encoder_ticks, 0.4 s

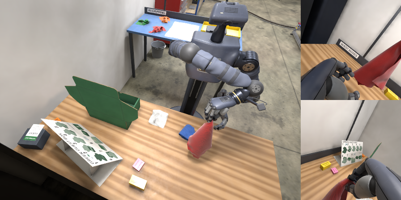R joints 119 -13 -108 70 85 -115 145, 553 35 372, 32 -16 -93, 29 -92 26, 0, tips 13 40 125, 20 51 126, 3 50 126, -13 47 122, -28 49 109. L joints -6 34 -44 141 137 64 -46, 431 103 186, 72 -61 -33, -66 -74 -7, 36, tips 15 -22 124, 21 -73 125, 4 -72 125, -13 -73 121, -27 -75 109. Torso joints 721. Base. Camera 1003 -134 962, -62 -18 -76, -30 95 2
3405,1904,817,2848,3011,741,3695,0,13,40,125,20,51,126,3,50,126,-13,47,122,-28,49,109,1982,2430,1549,3647,3606,2778,1521,36,15,-22,124,21,-73,125,4,-72,125,-13,-73,121,-27,-75,109,721,0,0,2048

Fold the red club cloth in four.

3405,1904,817,2849,3012,741,3695,0,17,55,119,20,42,122,5,45,123,-13,47,122,-28,49,109,2091,2455,1573,3635,3791,2755,1476,36,15,-22,124,21,-72,125,4,-72,125,-13,-73,121,-27,-75,109,721,0,0,2048
